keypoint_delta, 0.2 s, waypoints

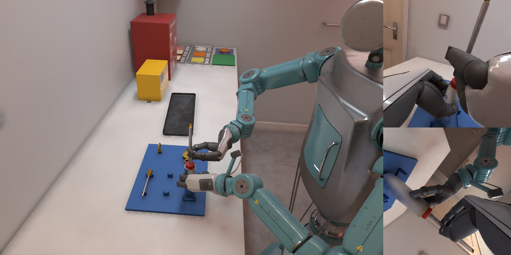R 8 536 683, -99 3 -13, 13 -1 -99, 4, tips 13 34 124, 19 53 126, 4 54 125. L 3 632 678, -28 55 79, 95 4 30, 28, tips 15 -23 124, 21 -67 126, 4 -66 125. Base. Camera 728, 1 54 84, 100 -1 0

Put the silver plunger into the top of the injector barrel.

R500500500500499496499499505t504519493i500485494m501494497 L500502499513498506486498497t500508500i500491500m500491500 B500500500
